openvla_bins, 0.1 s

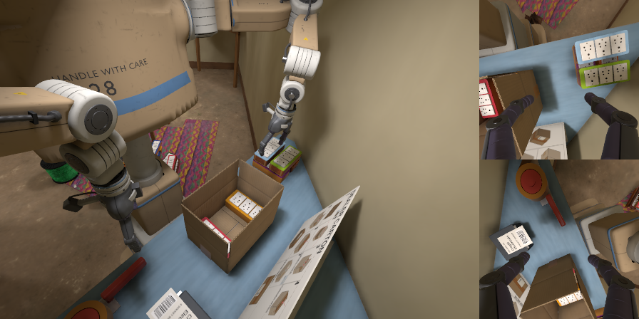R -245 152 504, -7 71 70, -37 -67 64, 95, tips 0 -56 146, 0 55 146. L 116 -45 775, -14 65 75, 76 -42 50, 82, tips 0 50 146, 0 -49 147. Base. Camera 741, 7 -71 -70

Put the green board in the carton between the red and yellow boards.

128 128 128 128 128 128 192 128 128 128 128 128 128 135 125 140 126 147 147 165 128 128 128 128 128 128 128 128 128
